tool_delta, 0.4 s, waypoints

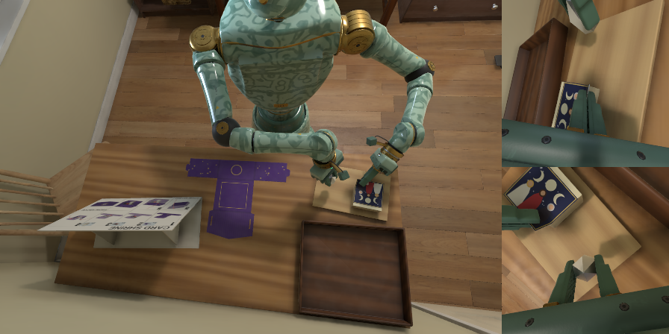R 174 918 255, 27 93 -24, -67 0 -74, 27. L 288 941 247, -58 59 -57, 15 76 63, 0. Base. Camera 996, -11 94 32, 99 12 0

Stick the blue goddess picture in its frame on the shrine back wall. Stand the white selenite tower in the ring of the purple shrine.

R439555459509511490497 L500487500451499477499
